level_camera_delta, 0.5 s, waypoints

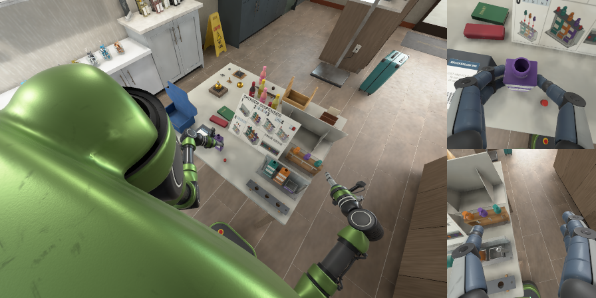R 521 701 226, 57 64 51, 66 0 -75, 126, tips 0 -75 146, 12 74 147, -12 74 147. L -36 867 587, 41 70 58, 82 0 -57, 43, tips 0 29 144, 12 -32 146, -12 -32 146. Base. Camera 1008, 0 86 51, 100 0 0

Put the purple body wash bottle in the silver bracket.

R500500499 L606401411500503500485t500468487i500529491m500530490 B500500500
